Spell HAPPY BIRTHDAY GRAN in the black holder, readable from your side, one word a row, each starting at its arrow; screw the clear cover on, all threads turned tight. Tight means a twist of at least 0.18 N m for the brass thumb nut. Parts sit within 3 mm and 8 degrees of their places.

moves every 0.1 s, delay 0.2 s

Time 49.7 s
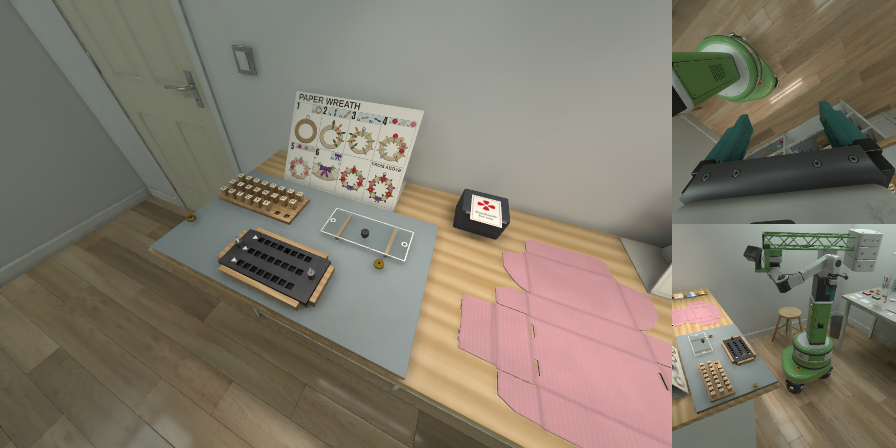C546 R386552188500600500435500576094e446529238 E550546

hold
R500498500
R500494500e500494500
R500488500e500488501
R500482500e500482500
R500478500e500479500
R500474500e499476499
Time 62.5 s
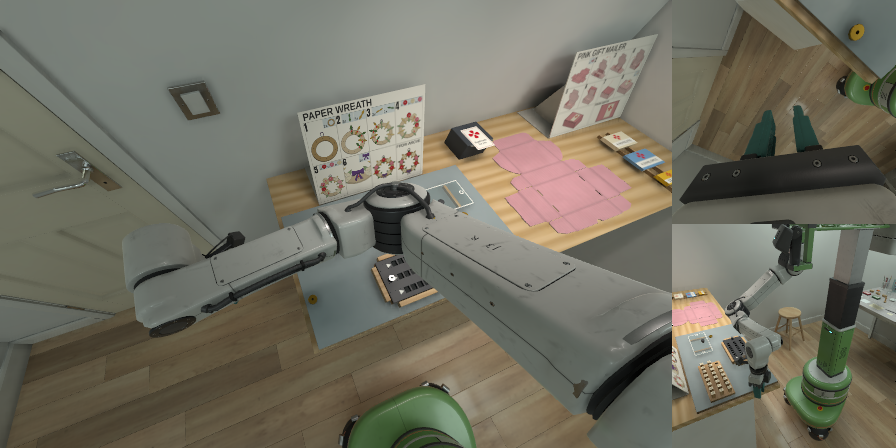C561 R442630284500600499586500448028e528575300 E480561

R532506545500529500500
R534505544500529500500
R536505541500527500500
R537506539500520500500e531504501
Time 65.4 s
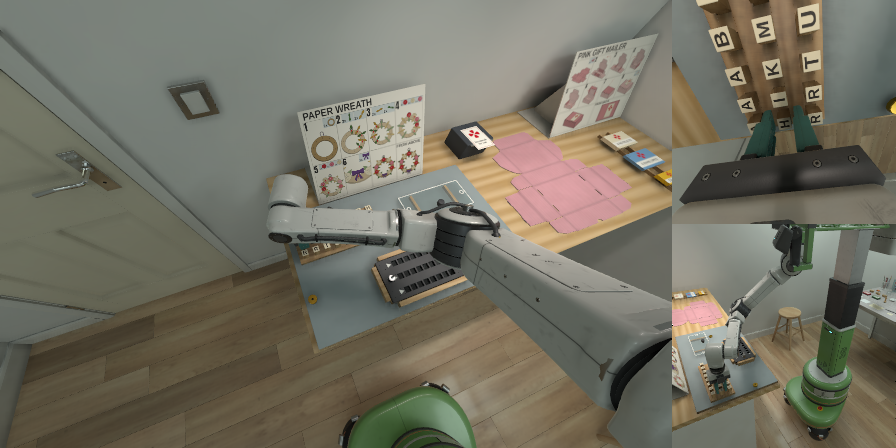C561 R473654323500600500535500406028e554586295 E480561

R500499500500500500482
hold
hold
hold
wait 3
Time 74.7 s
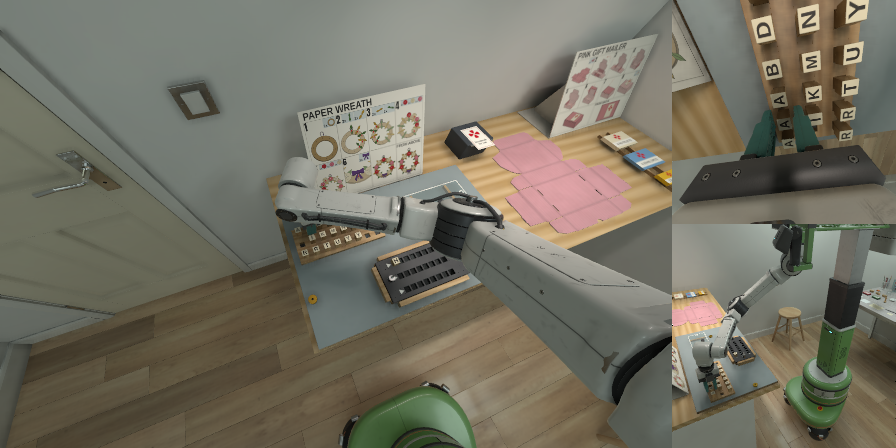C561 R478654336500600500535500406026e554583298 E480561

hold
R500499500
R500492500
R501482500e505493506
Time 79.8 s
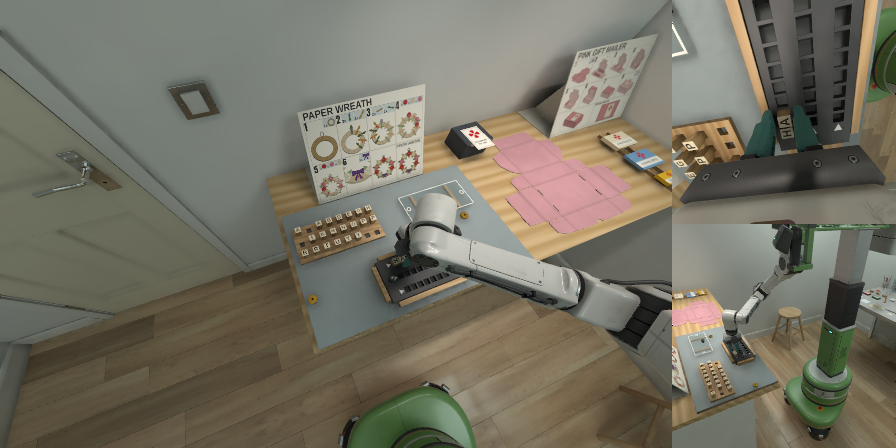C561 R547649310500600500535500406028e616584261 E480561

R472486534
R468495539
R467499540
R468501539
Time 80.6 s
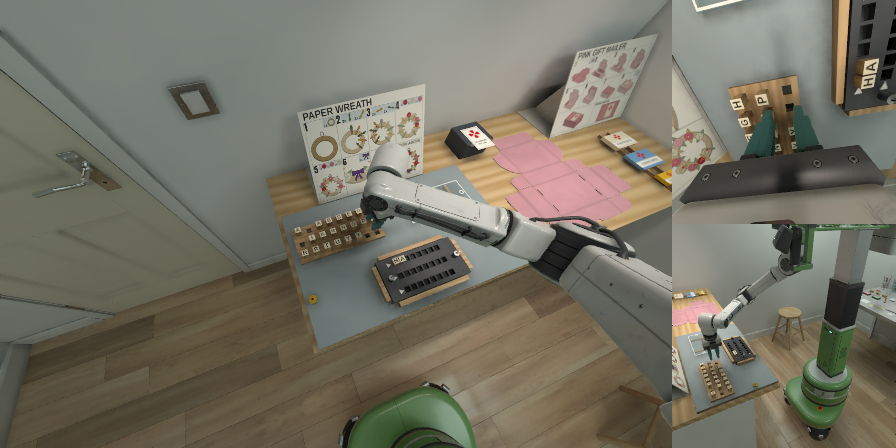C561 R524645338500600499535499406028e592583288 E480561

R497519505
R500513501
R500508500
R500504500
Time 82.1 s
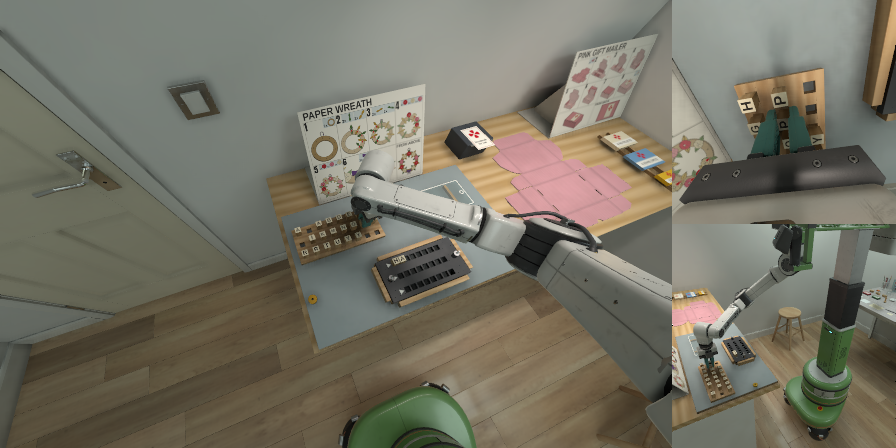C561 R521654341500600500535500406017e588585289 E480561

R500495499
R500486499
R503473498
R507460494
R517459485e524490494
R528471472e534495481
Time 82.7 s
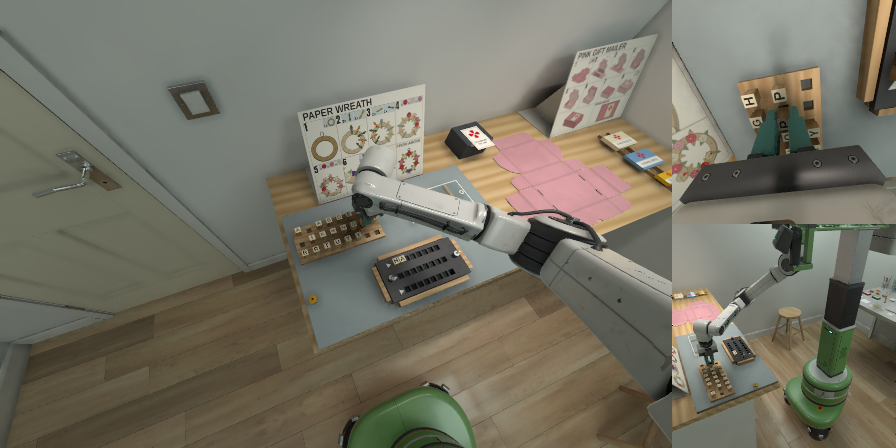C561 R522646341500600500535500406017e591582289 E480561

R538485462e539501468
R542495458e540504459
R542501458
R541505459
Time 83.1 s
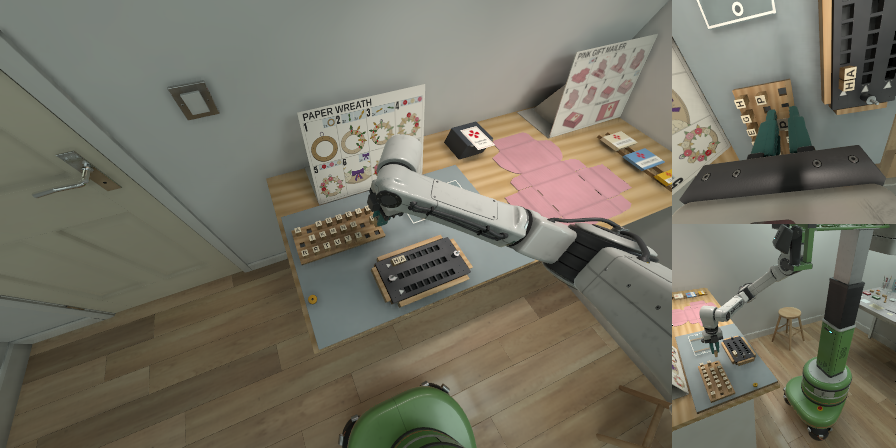C561 R534636329500600501535501406017e606582277 E480561

R535511465
R526521474
R515526485
R506523494
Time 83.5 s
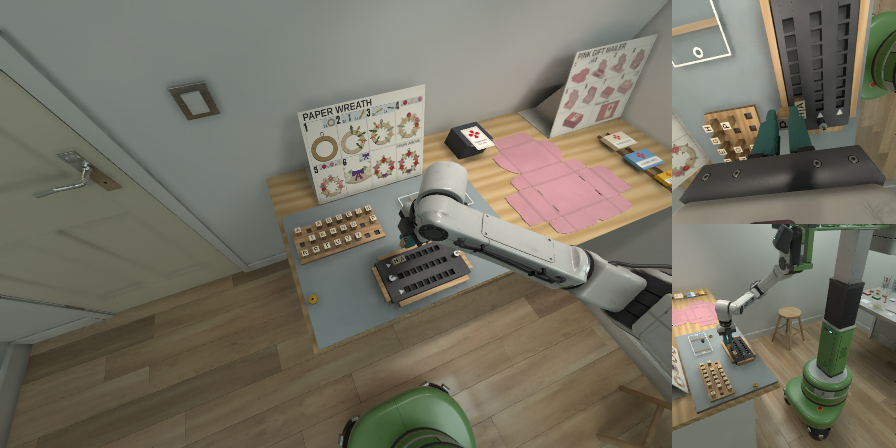C561 R549639314500600500535500406017e618582260 E480561

R501516499
R500510499
R500505500
R500502500
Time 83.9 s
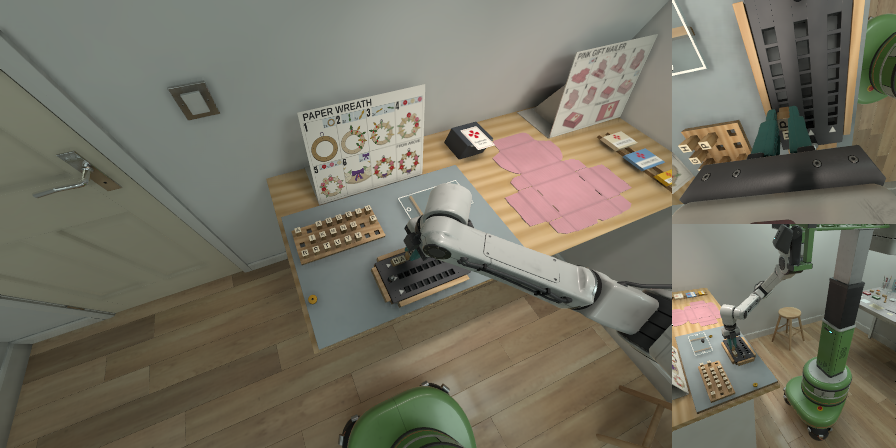C561 R552647311500600500535500406017e618584258 E480561

hold
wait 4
R500501500
R500503500
R500507500
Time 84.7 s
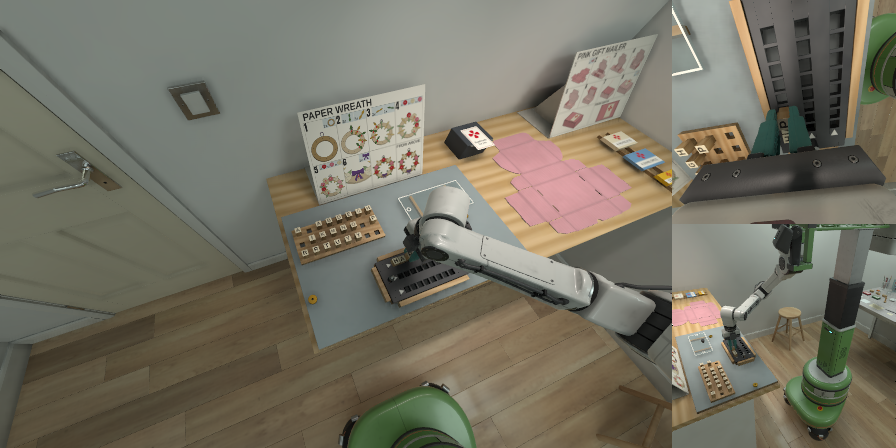C561 R552648311500600500535500406017e618584258 E480561

R500510500
R500510500
R500507500
R500504500
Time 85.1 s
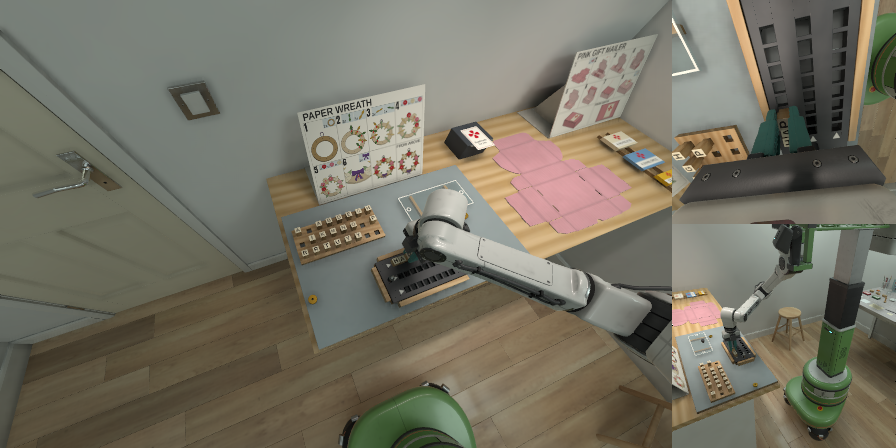C561 R552652311500600500535500406017e618585257 E480561

hold
hold
R500500500500500500511
hold
hold
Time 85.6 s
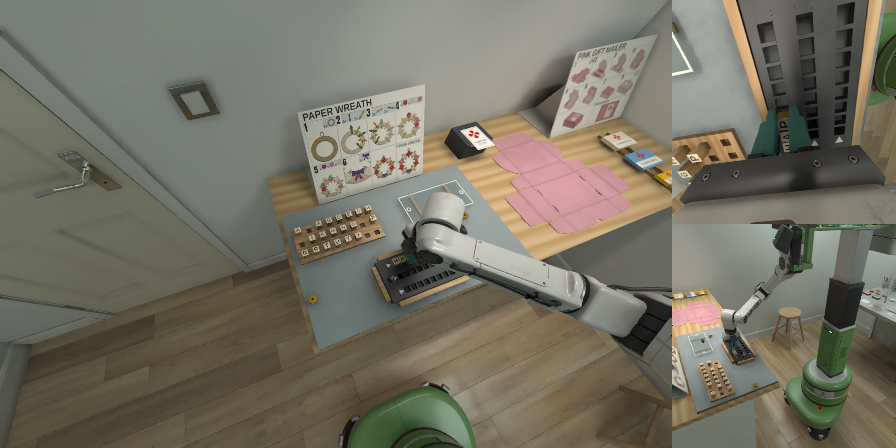C561 R552653311500600500535500406017e617585257 E480561

hold
R500498500
R500491500
R498483503
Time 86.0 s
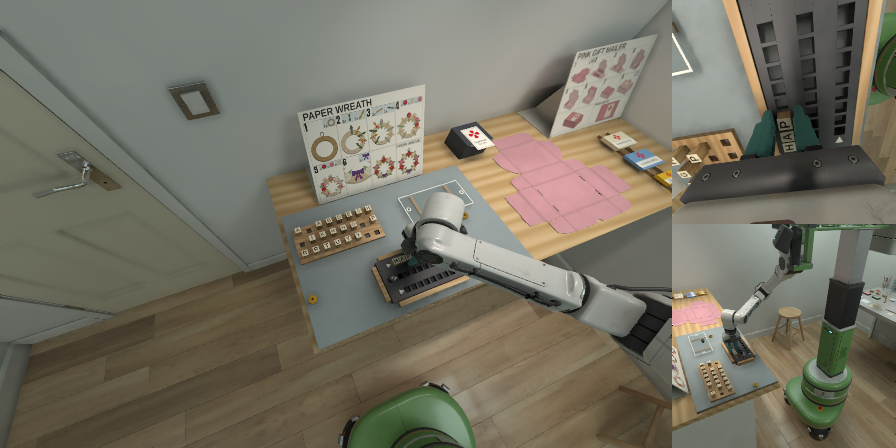C561 R552653311500600500535500406028e617585257 E480561

R490477515
R479477529
R472484540
R468493545
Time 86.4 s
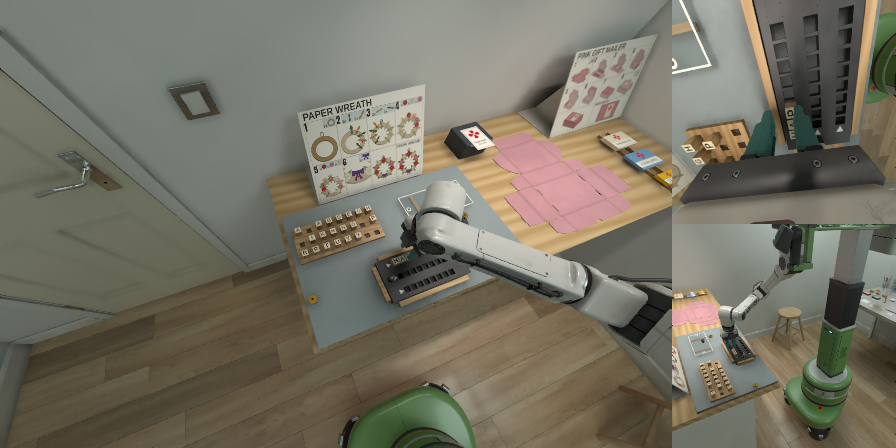C561 R548645317500600500535500406028e615584264 E480561

R467500548501500500500
R468504547
R473511539
R480518529
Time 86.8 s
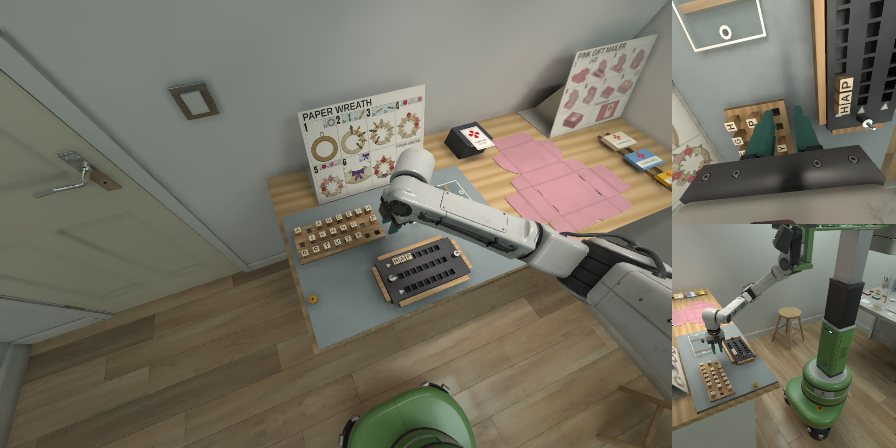C561 R535644336500600500535500406028e601583282 E480561

R489522516
R497521507
R501514501
R501508500
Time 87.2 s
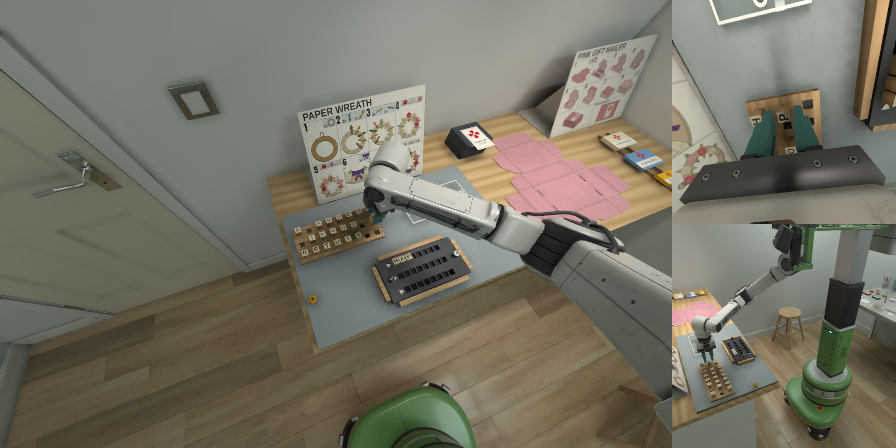C561 R529652344500600500535500406028e592583287 E480561

hold
hold
hold
R500500500500500500482
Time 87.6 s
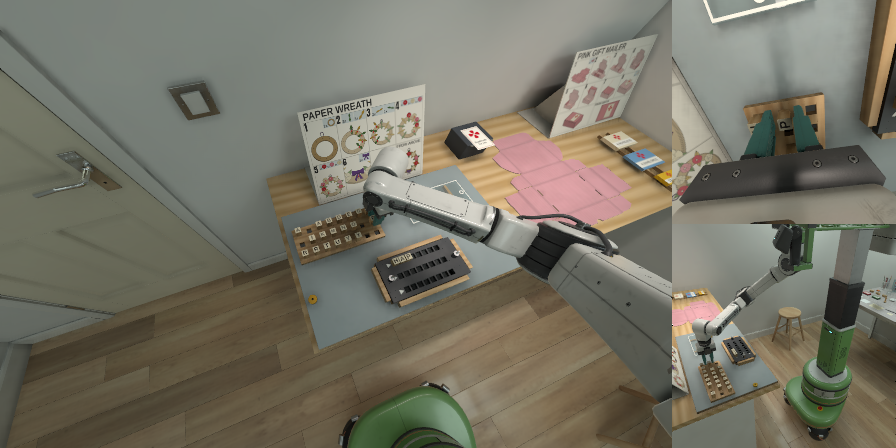C561 R529654344500600500535500406028e592584287 E480561

hold
hold
hold
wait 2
R500498499
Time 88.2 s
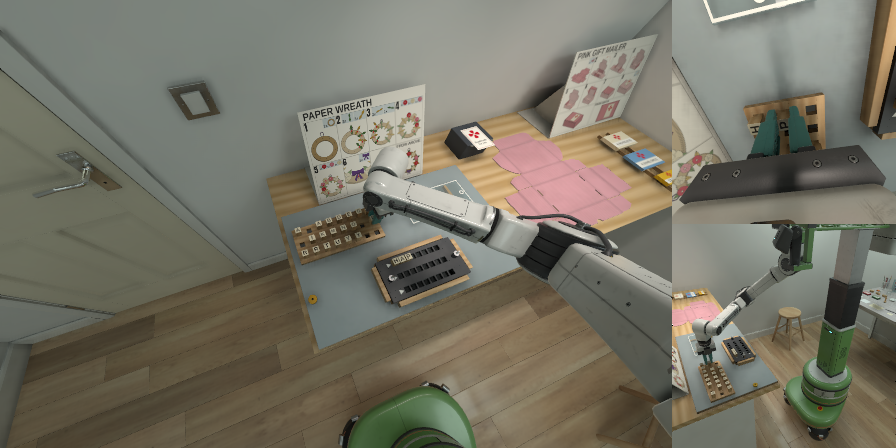C561 R529654344500600500535500406017e592584287 E480561

R500491499
R500481499
R504467496
R509458490
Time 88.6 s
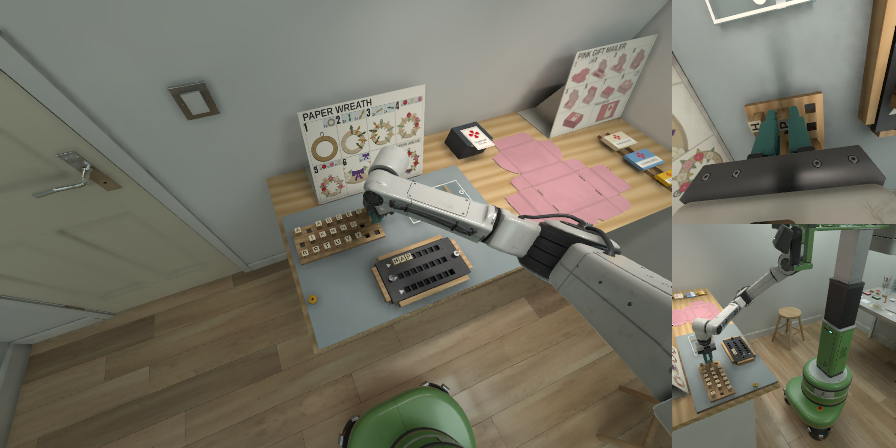C561 R529651344500600501535500406017e593583287 E480561

R521464478e528492487
R530478466e535498474
R537490458e538502463
R538497456
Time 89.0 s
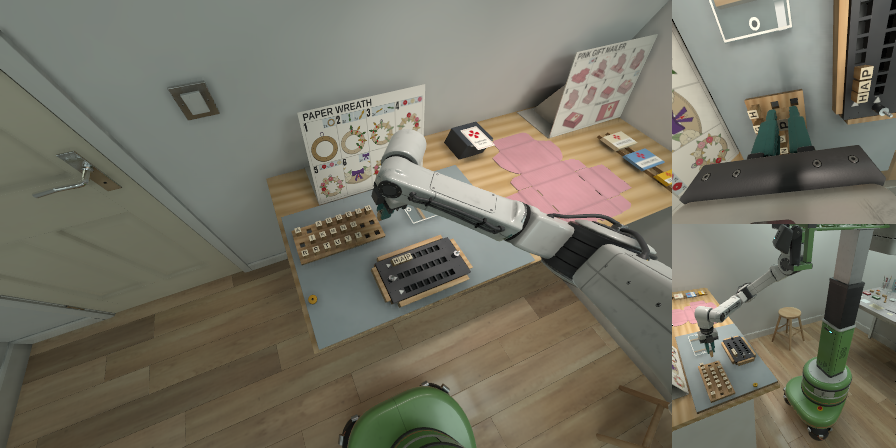C561 R537637336500600501535501406017e604581282 E480561

R538503456
R536507459
R528516468
R518524479
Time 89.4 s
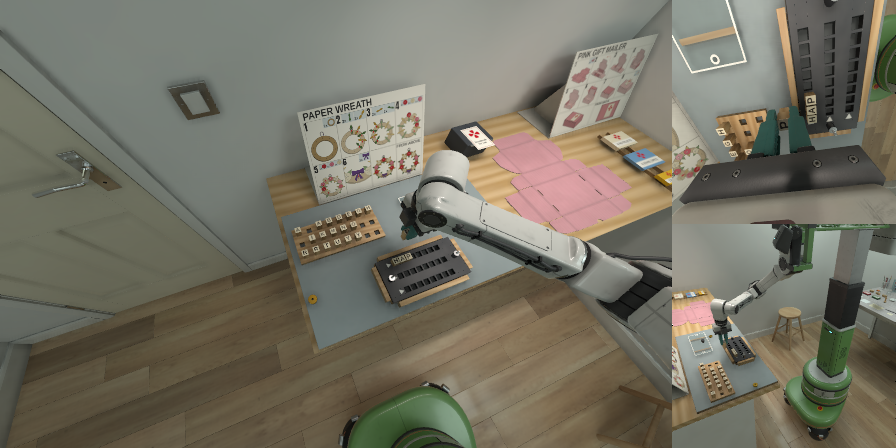C561 R552637318500600501535501406017e618582263 E480561

R508526490
R503520497
R501513500
R500507500
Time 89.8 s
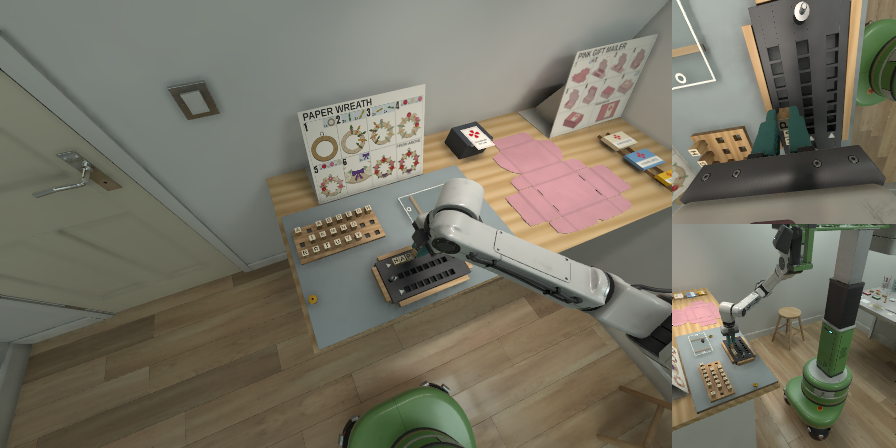C561 R557646313500600500535500406017e620583256 E480561

R500503500
R500501500
hold
hold
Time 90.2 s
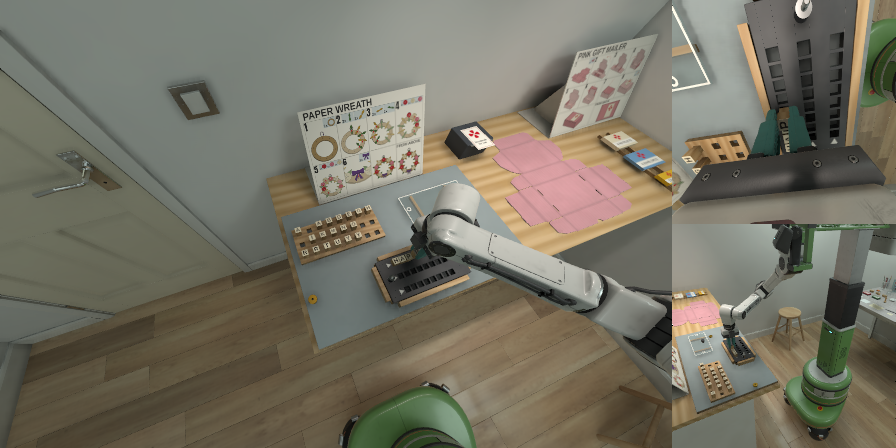C561 R557648313500600500535500406017e620583255 E480561

R500501500
R500504500
R500508500
R500510500
R500509500
R500507500
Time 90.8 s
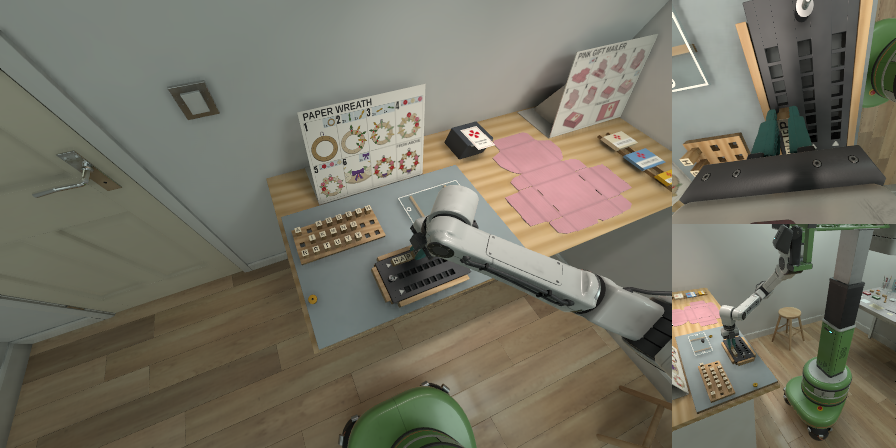C561 R557651313500600500535500406017e619584255 E480561

hold
hold
hold
R500500499500500500511
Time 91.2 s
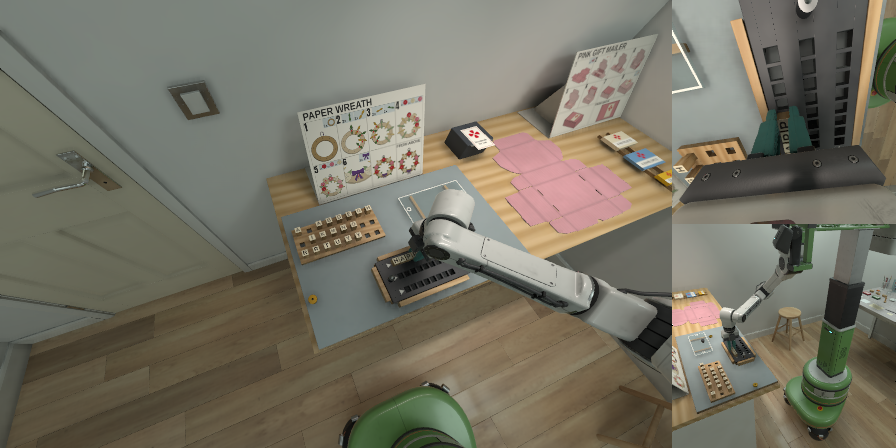C561 R557653313500600500535500406017e619585255 E480561

hold
hold
R500500500
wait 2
R500495500
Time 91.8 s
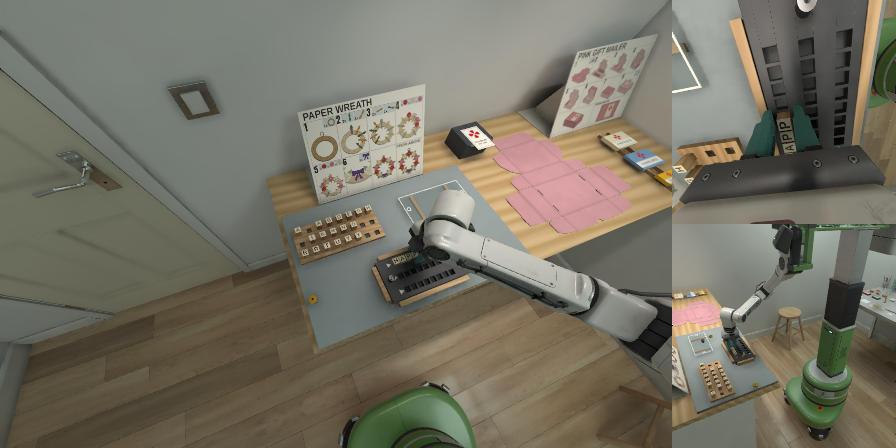C561 R557653313500600500535500406028e619585255 E480561

R500488500
R491480503
R475476507
R459479511
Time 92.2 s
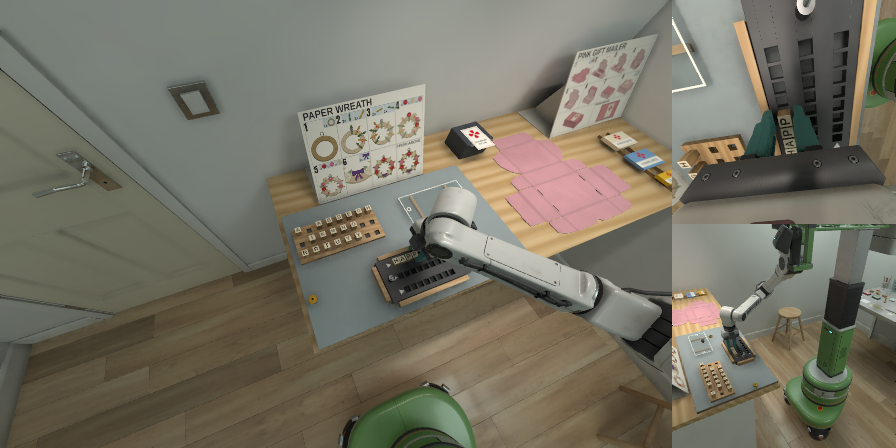C561 R556649313500600500535500406028e619584256 E480561

R450488513
R446496514
R444500514
R445501515
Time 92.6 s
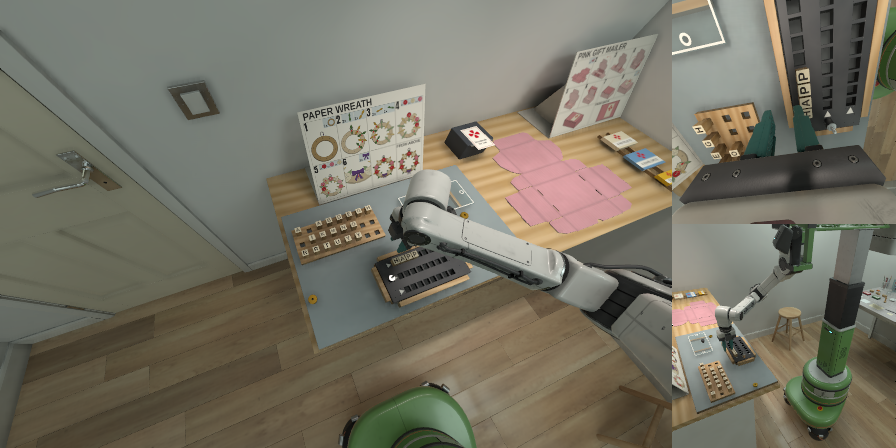C561 R537643319500600500535500406028e607587270 E480561

R446502515
R452508513
R463516510
R477521507
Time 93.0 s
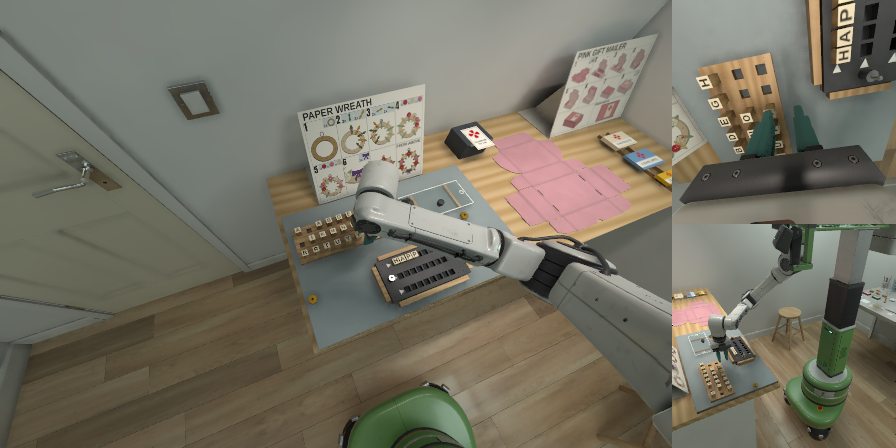C561 R515644324501600500535499406028e589590282 E480561

R490521503
R498516501
R501510500
R501505500
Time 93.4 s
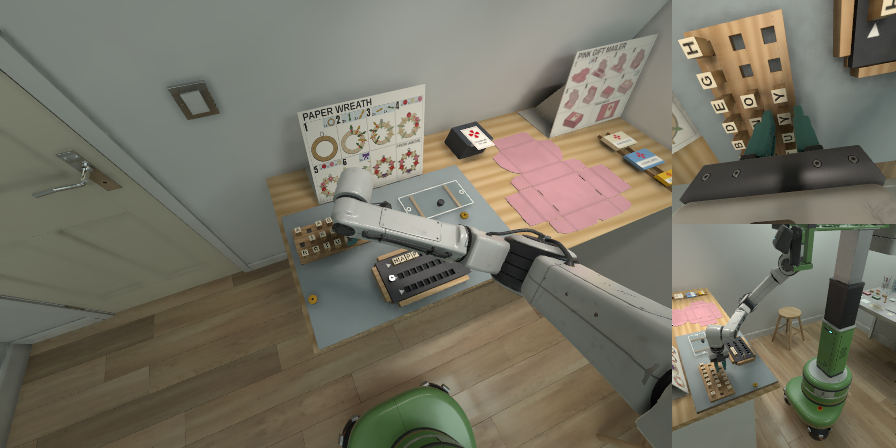C561 R509653326500600500535500406028e583592284 E480561

R501502500
hold
hold
R500500500500500500482
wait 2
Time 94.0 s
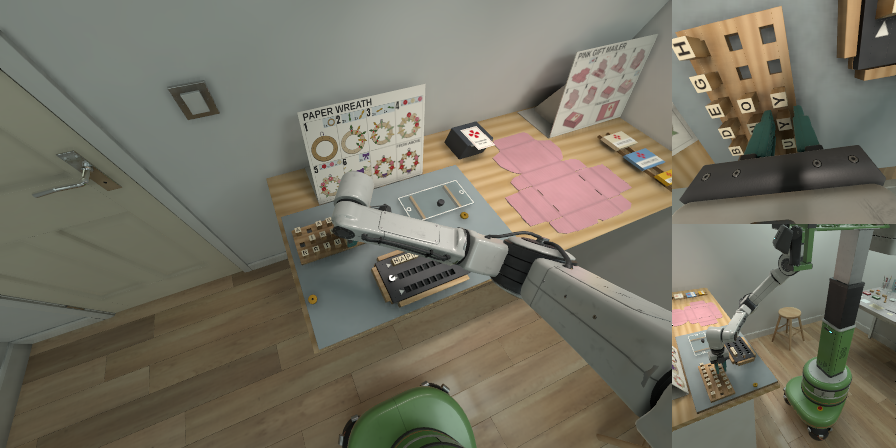C561 R509654326500600500535500406028e583592283 E480561

R500499500
hold
hold
hold
hold
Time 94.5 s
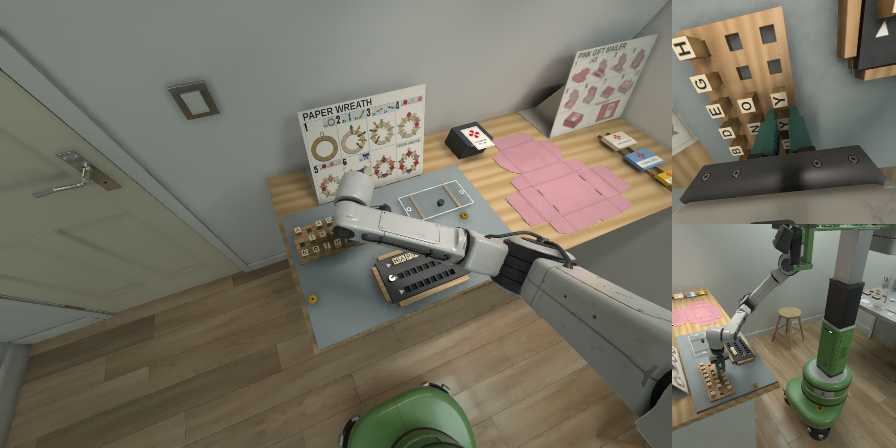C561 R509654326500600500535500406017e583592283 E480561

R500495500
R500487500
R503474499
R508461498
R521460496
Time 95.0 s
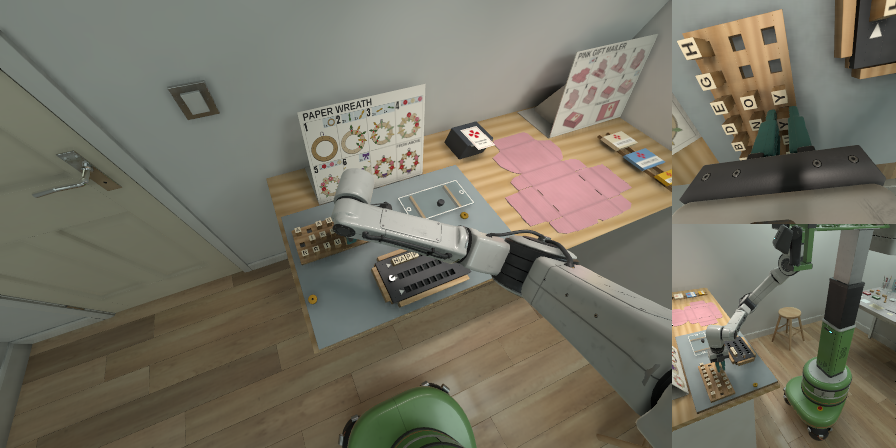C561 R509649326500600500535500406017e584591284 E480561

R537470492e536486493
R550484489e549481487
R556494488e550484478
R557499487e546489469
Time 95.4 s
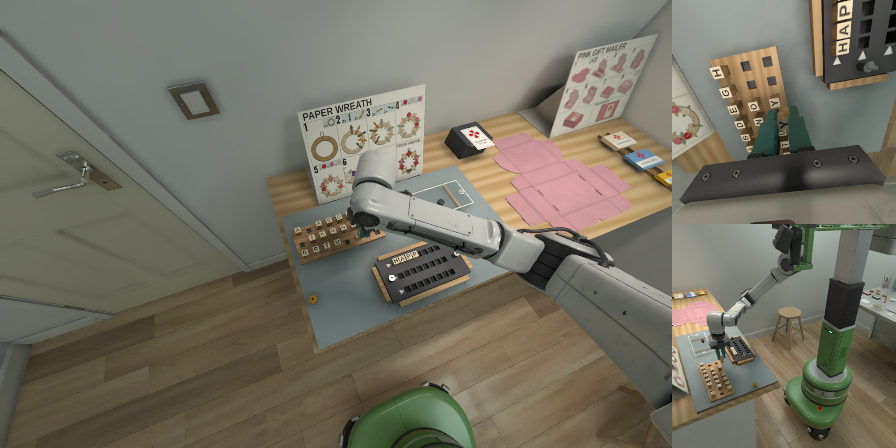C561 R523636323500600501535501406017e597585282 E480561

R557500487
R557501487
R556504488
R548511490
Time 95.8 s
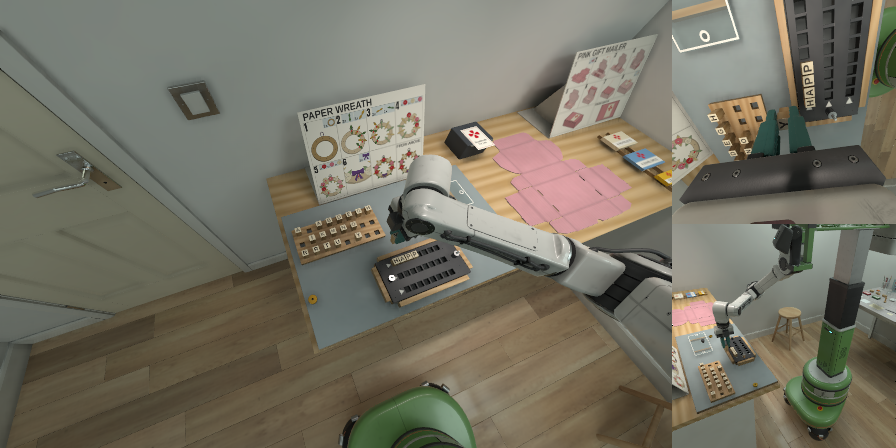C561 R546636318500600501535501406017e615581268 E480561

R534520493
R519525496e503507481
R507523498e495513487
R501517499e494511493
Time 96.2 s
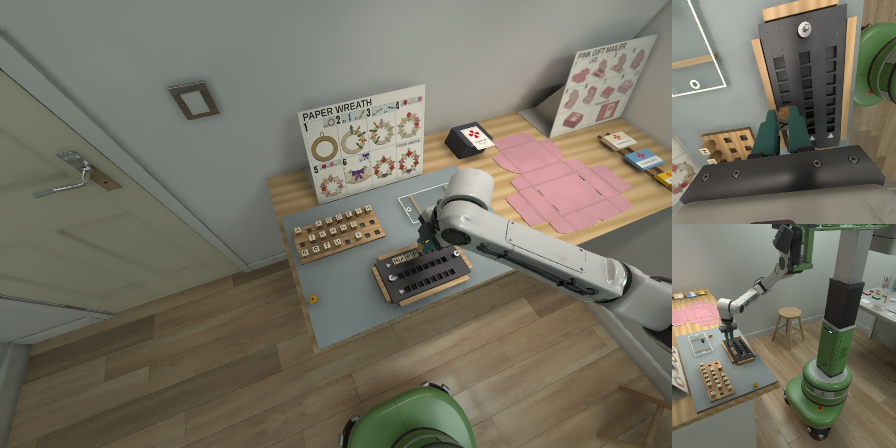C561 R561643315500600500535500406017e623579256 E480561

R500510500
R500504500
R500501500
hold
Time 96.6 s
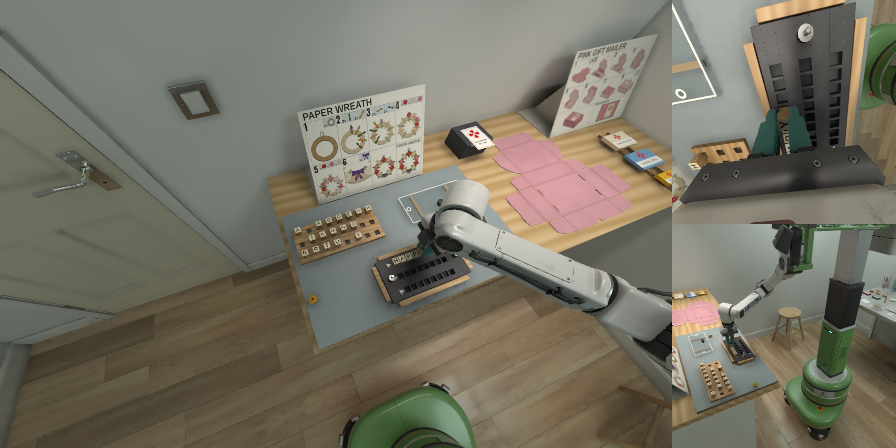C561 R562648315500600500535500406017e621582254 E480561

hold
R500502500
R500504500
R500507500
R500510500
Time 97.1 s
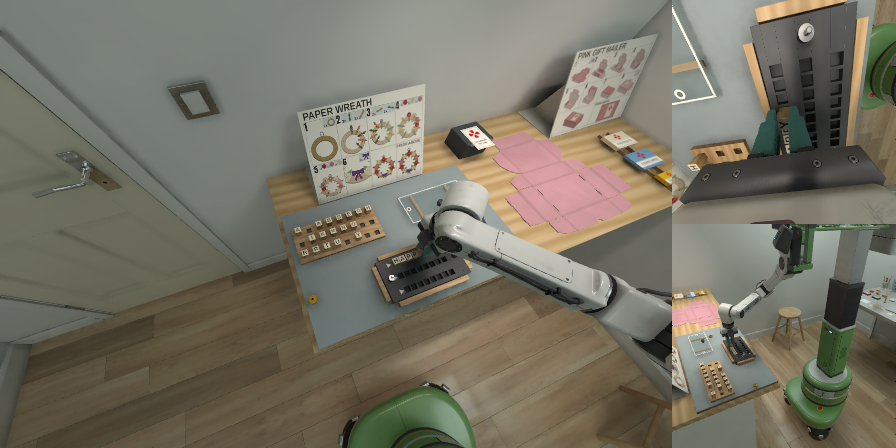C561 R562649315500600500535500406017e621582254 E480561

R500510499
R500507500
R500503500
hold
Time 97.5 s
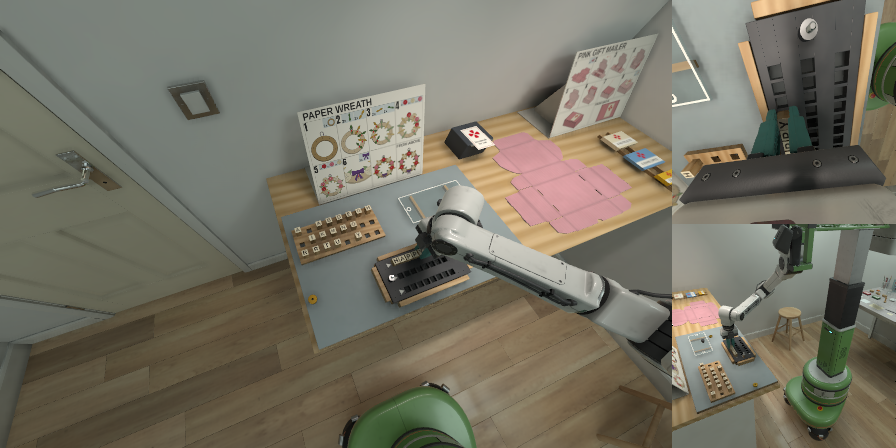C561 R562653315500600500535500406017e620583254 E480561

hold
R500500500500500500511
hold
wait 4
R500496500
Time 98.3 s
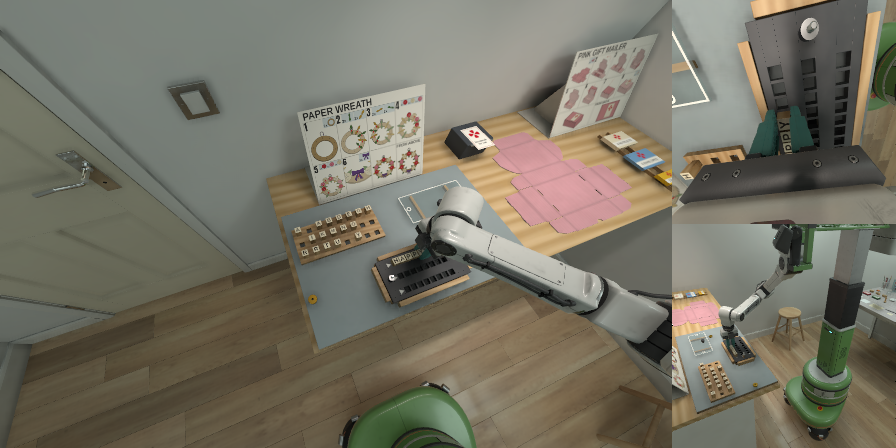C561 R562653315500600500535500406028e620584254 E480561

R500488500
R492480503
R477475509
R461479515
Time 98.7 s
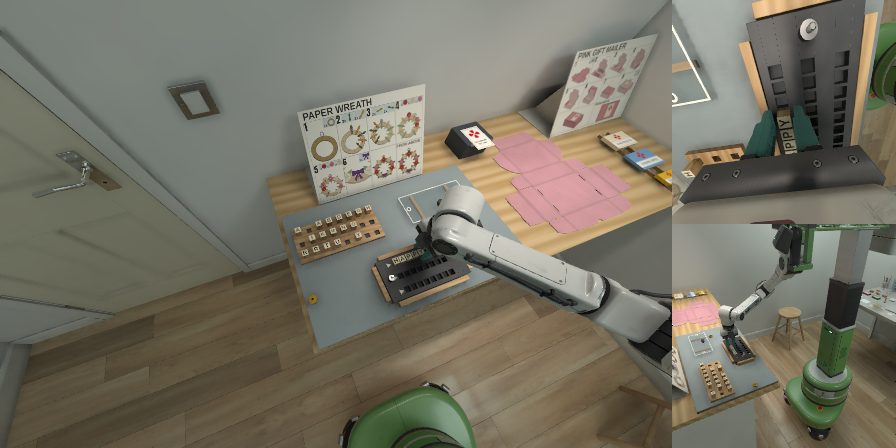C561 R562650315500600500535500406028e621583255 E480561

R452489519
R448497520
R447499521
R447499521
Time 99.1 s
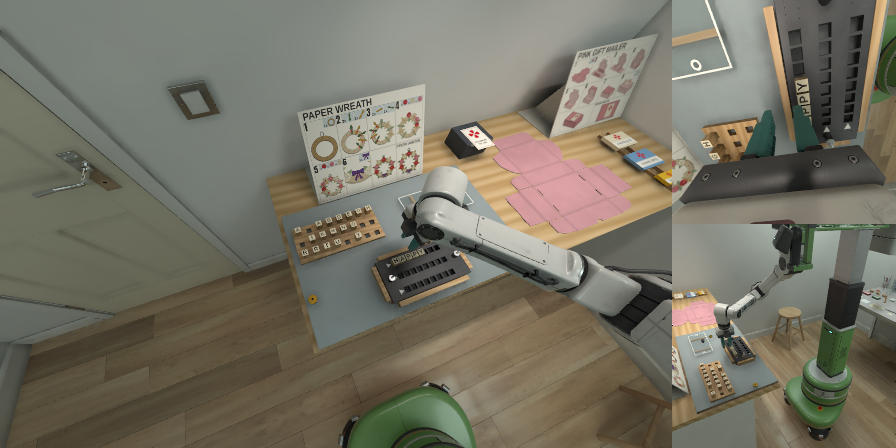C561 R545643321500600500535500406028e610585270 E480561

R447500521
R447500521
R447500521
R448500521
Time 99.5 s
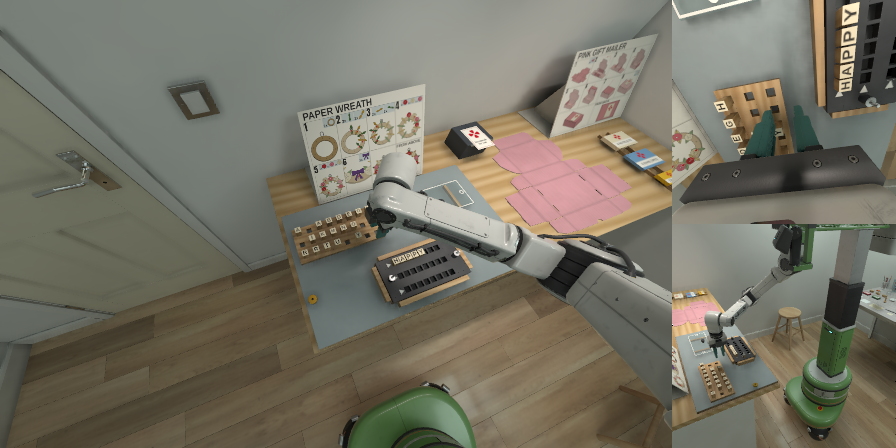C561 R523643330501600500535500406028e592587284 E480561

R449502521
R455508519
R465516515
R478521510
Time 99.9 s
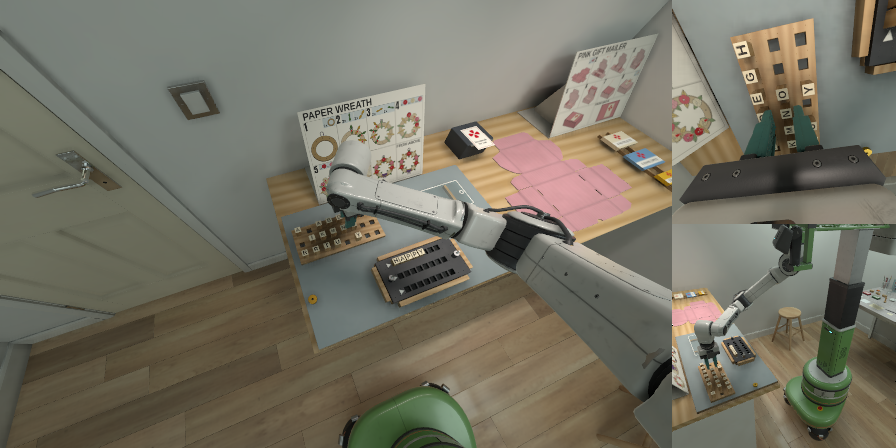C561 R502644338501600500535499406028e573584295 E480561

R491521505
R499516502
R501510501
R500505500
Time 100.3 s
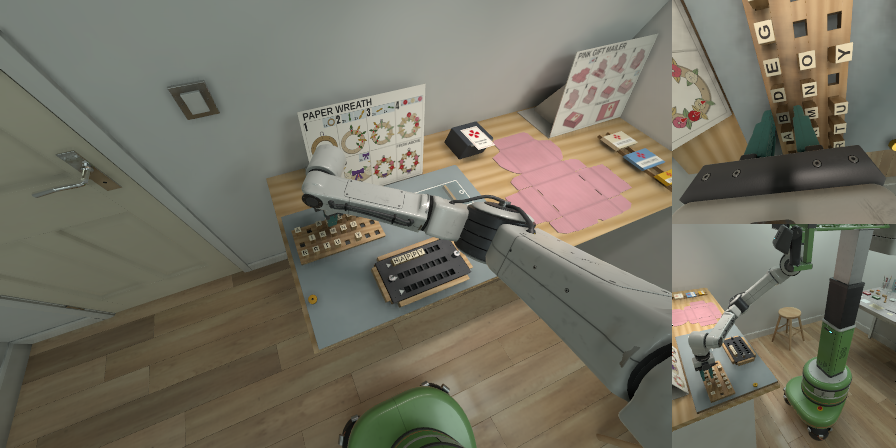C561 R494652341501600500535500406028e565585296 E480561

hold
hold
hold
R501500500500500500482
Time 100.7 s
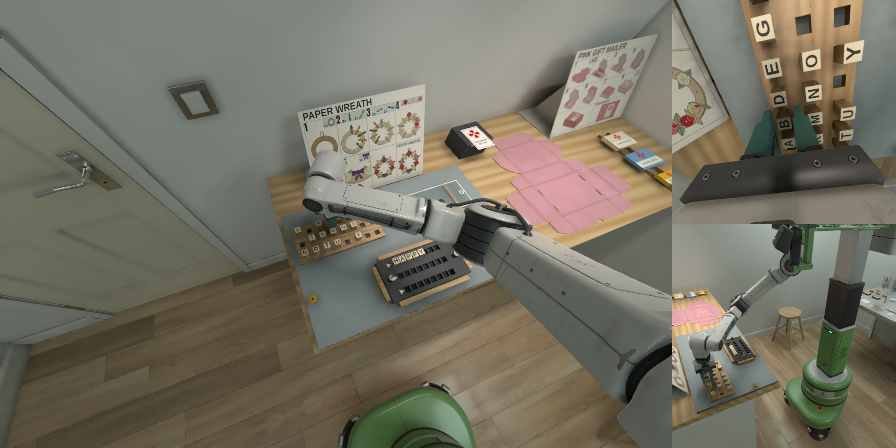C561 R494654342500600500535500406028e565585296 E480561

hold
hold
R500499500
hold
hold
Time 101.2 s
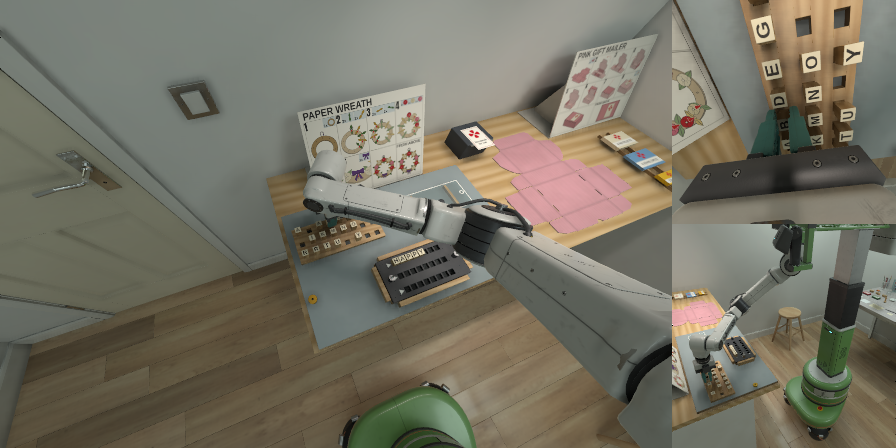C561 R494654342500600500535500406017e565585296 E480561

R500495500
R500487500e504494504
R502474498e509491506
R507460494
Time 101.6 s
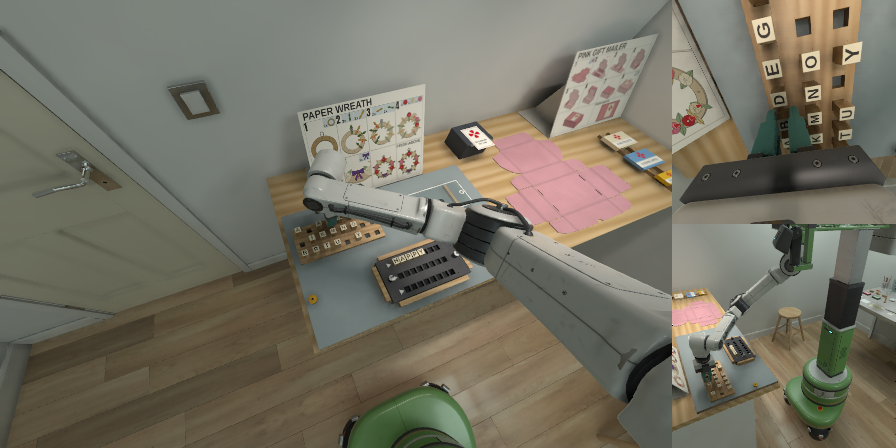C561 R494652342500600500535500406017e566584296 E480561

R517459486
R531471475499500500500
R540485466
R544494462e545513468
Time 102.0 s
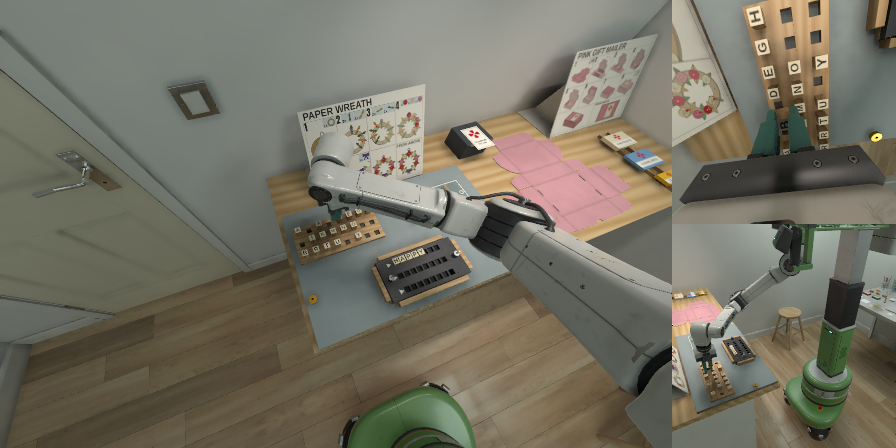C561 R501637336500600501535501406017e576583295 E480561

R545498461e548503471
R546501461e551494473
R546501461e549494469
R546501461e546497462
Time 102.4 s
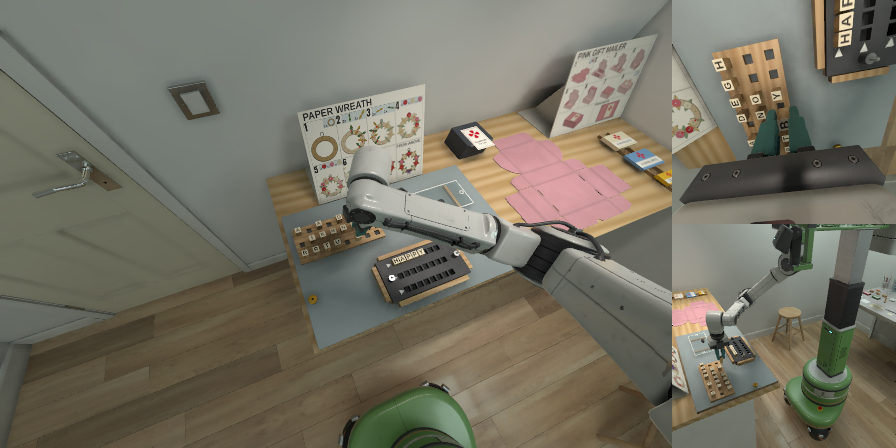C561 R519636321500600501535501406017e596585283 E480561

R545501461
R545504462
R539511467
R529520476
